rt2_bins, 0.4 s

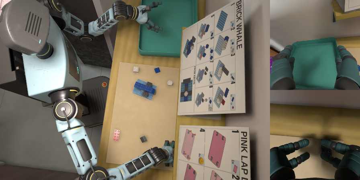R 481 -548 49, 52 -15 -84, -28 -96 -1, 24, tips 19 -20 109, 19 20 109, -19 21 109, -19 -21 109. L 577 154 277, 88 -7 -47, -22 -93 -28, 112, tips 19 66 131, 19 -66 131, -19 -66 131, -19 66 131. Base. Camera 308 -390 1147, 5 22 -97, 96 -27 -1

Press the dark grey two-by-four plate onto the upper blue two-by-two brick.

0 128 106 116 128 130 132 199 128 128 128 128 128 128 128 128 128 128 128 128 128 128 128 128 128 128 0 128 128 128 128 128 128 128 128 128 128 128 128 128 128 128
